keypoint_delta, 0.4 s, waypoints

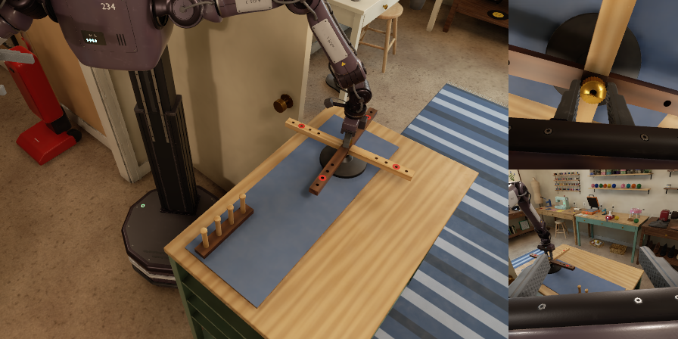R -500 495 713, 99 7 -9, -9 -5 -99, 110. L 322 976 1010, 0 100 0, 39 0 92, 30. Base. Camera 1087, 0 74 67, 100 0 0

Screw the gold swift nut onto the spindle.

R500500500501500500501500500 L500502501493500469506500531 B500500500
